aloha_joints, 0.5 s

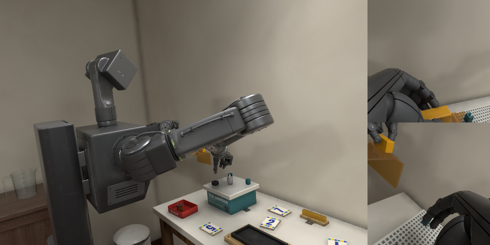R joints 111 32 -120 117 48 -39 98, 501 9 963, 1 32 -95, 94 32 12, 43, tips 13 12 104, 20 67 105, 5 67 105, -8 34 55, -18 33 50. L joints 55 65 -49 112 85 -44 56, 539 180 1023, 1 -74 -67, -100 0 0, 11, tips 13 -27 104, 21 -51 105, 5 -51 105, -9 -36 47, -18 -35 43. Torso joints 686. Base. Camera -194 -845 1321, 53 84 -13, 83 -54 -10
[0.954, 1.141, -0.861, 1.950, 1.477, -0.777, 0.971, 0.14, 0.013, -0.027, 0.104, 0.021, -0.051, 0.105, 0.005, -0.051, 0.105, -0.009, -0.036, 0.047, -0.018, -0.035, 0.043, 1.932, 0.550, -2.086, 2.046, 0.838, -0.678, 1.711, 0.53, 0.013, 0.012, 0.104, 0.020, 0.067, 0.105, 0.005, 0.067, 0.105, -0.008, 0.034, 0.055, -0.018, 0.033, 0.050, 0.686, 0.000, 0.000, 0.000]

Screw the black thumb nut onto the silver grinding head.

[0.955, 1.141, -0.861, 1.950, 1.478, -0.777, 0.971, 0.00, 0.015, -0.041, 0.099, 0.019, -0.044, 0.102, 0.005, -0.045, 0.103, -0.009, -0.036, 0.047, -0.018, -0.035, 0.043, 2.054, 0.366, -2.235, 1.951, 1.110, -0.498, 1.247, 0.53, 0.013, 0.012, 0.104, 0.020, 0.067, 0.105, 0.005, 0.067, 0.105, -0.008, 0.034, 0.055, -0.018, 0.033, 0.049, 0.686, 0.000, 0.000, 0.000]
